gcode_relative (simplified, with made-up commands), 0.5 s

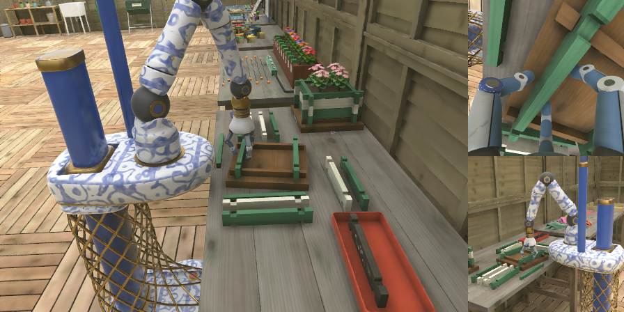R 325 174 59, -1 1 -100, 99 -16 -1, 62, tips 0 -28 146, 39 22 147, -38 23 147. Base. Camera 321 -915 661, -2 87 -49, 100 0 -5

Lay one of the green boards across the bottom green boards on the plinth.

G91 G1 X-0.8 Y16.4 Z35.8 A-0.4 B0.0 C0.7 S62.6
